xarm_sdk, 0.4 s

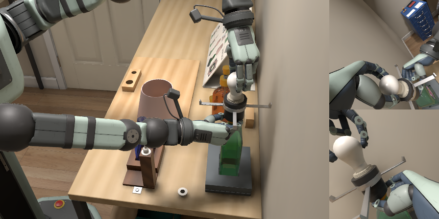R 662 243 988, 25 95 -21, 97 -26 -1, 14, tips 12 21 104, 13 58 105, 6 38 52, -8 37 47. L 665 247 1100, 1 4 -100, -61 79 2, 42, tips 13 -11 104, 20 -66 105, 5 -65 105, -8 -36 47. Base. Camera 829 -372 1545, -38 67 -64, 89 46 -5
right.set_servo_cartesian([661.7, 243.3, 987.7, -177.1, -78.1, 72.4])
right.set_gripper_position(148)
right.move_thumb(12.1, 21.3, 104.0)
right.move_index(13.4, 58.3, 105.3)
right.move_middle(5.6, 37.7, 52.1)
right.move_ring(-8.2, 36.6, 46.9)
left.set_servo_cartesian([664.5, 247.0, 1100.0, 178.8, 1.9, -142.1])
left.set_gripper_position(446)
left.move_thumb(13.1, -10.7, 104.3)
left.move_index(20.0, -65.8, 105.3)
left.move_middle(5.3, -65.3, 105.3)
left.move_ring(-8.4, -35.8, 46.6)
base.move(0.0, 0.0, 0.0)

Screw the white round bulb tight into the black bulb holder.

right.set_servo_cartesian([661.4, 243.0, 987.5, -177.6, -78.1, 72.9])
right.set_gripper_position(4)
right.move_thumb(16.1, 60.1, 84.0)
right.move_index(19.8, 18.2, 82.2)
right.move_middle(5.5, 37.6, 52.1)
right.move_ring(-8.2, 36.6, 47.0)
left.set_servo_cartesian([662.4, 245.6, 1100.9, 179.0, 1.3, -112.7])
left.set_gripper_position(637)
left.move_thumb(13.2, -2.9, 104.3)
left.move_index(19.5, -75.1, 105.4)
left.move_middle(5.3, -74.4, 105.4)
left.move_ring(-8.4, -33.4, 53.5)
